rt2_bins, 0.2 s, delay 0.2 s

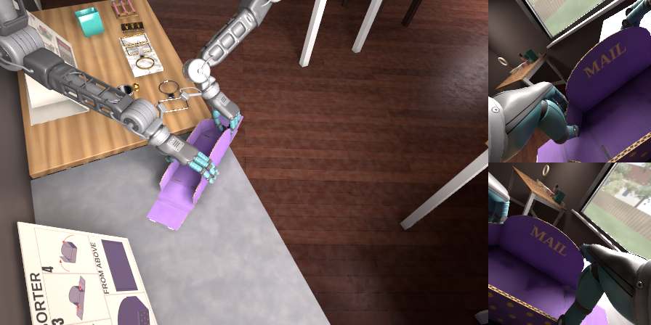R 428 -16 824, 16 10 -98, 83 53 19, 96, tips 13 -36 106, 22 130 107, 4 130 108, -13 131 105. L 325 162 804, 7 3 -100, -85 -52 -7, 9, tips 17 -29 123, 21 -61 125, 5 -45 124, -13 -51 121. Base. Camera 924 -209 1607, -46 36 -81, 53 84 7

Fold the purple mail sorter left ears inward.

0 128 128 128 128 128 128 0 128 128 128 128 128 128 128 128 128 128 128 128 128 128 128 128 128 128 218 128 125 128 129 128 128 128 128 128 128 130 129 128 128 128
